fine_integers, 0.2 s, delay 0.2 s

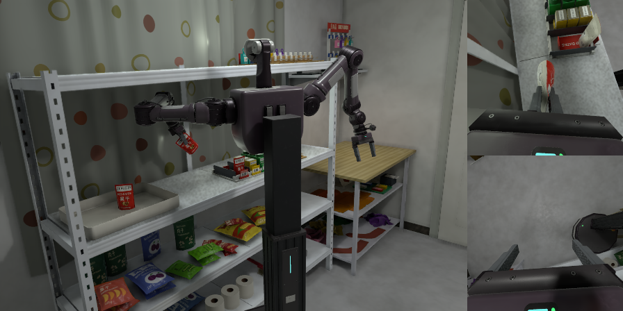R 73 -591 126, -29 -10 -95, -20 98 -4, 110. L 517 274 226, 20 -43 -88, -97 -18 -14, 12. Base. Camera -1351 656 633, 91 -32 -26, -35 -94 -5
7268,-59117,12595,2793,-28283,970,11000,51739,27377,22629,21665,-18722,6647,1216,0,0,0

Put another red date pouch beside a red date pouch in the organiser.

7219,-59068,12615,2792,-28283,974,11000,54290,22215,21653,20020,-18445,5540,1100,3,16,1
